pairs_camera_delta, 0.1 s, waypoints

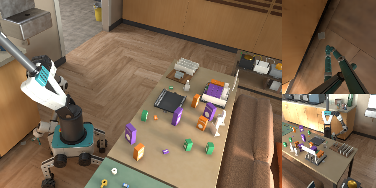R -942 391 2047, -59 46 66, 68 72 11, 48, tips 0 79 173, -1 8 213, -1 -3 213. Base. Camera 1781, 8 -77 -63

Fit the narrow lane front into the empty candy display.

position x=-22 y=-2 z=+23 rotation rx=-10.7 ry=+1.9 rz=+5.9 grip=-3 thumb thumb_x=+0 thumb_y=-1 thumb_z=+1 index index_x=-2 index_y=-2 index_z=-1 middle middle_x=+1 middle_y=+1 middle_z=+0 | base forward=-1 left=+0 turn_left=+0.1
